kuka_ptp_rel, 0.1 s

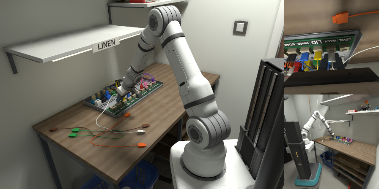R joints 59 33 113 79 13 -97, 413 -494 68, 45 -34 -83, 60 80 0, 21. Torso joints 471. Base. Camera 268 553 651, 1 -88 -47, -100 1 -4

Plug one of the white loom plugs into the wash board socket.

PTP_REL {A1 0.02, A2 0.43, A3 -0.01, A4 1.76, A5 -0.04, A6 -1.82}
GRIP(0.0)
